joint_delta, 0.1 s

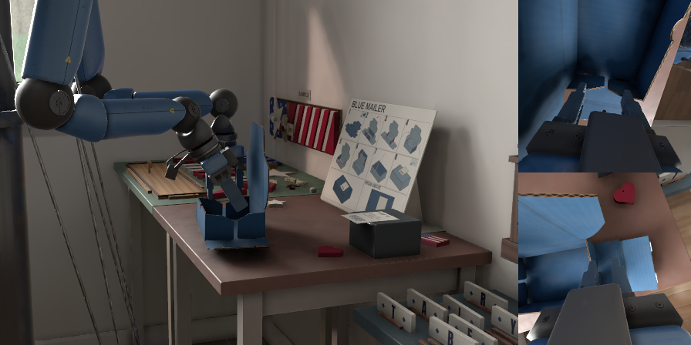R joints -30 -24 112 -21 -64 43, 368 -133 103, 52 -8 -85, -14 -99 0, 25. L joints -18 -2 94 0 -91 -81, 404 105 72, 1 -1 -100, -98 17 -1, 61. Torso joints 801. Base. Camera -49 -1502 427, 32 93 -18, 95 -32 0

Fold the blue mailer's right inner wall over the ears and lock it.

R639512524617420323475 L502507471499511502502 T499 B500500500
